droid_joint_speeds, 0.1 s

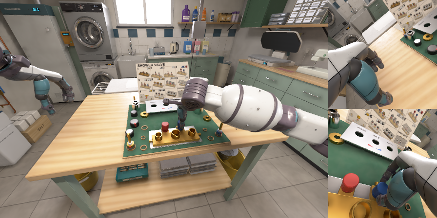R joints 101 52 -68 121 46 -92 77, 716 -190 74, 1 2 -100, 97 -25 0, 18, tips 17 31 153, 25 83 155, 9 55 79. L joints 97 61 -41 113 69 -89 32, 722 318 236, 1 0 -100, -98 18 -1, 75, tips 21 -11 154, 30 -105 155, 6 -106 154. Torso joints 391. Base. Head -10 33. Camera 238 -15 482, 83 -14 -55, -17 -99 0

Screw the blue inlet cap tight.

[0.00, 0.00, 0.00, 0.00, 0.00, 0.00, 0.00, 0.83, -0.002, -0.018, 0.000, 0.000, 0.023, -0.001, 0.000, 0.000, 0.000, 0.00, 0.00, 0.00, 0.00, 0.00, 0.00, 0.00, 0.37, 0.000, 0.000, 0.000, 0.000, 0.000, 0.000, 0.000, 0.000, 0.000, 0.000, 0.000, 0.000, 0.00, 0.00, 0.00]
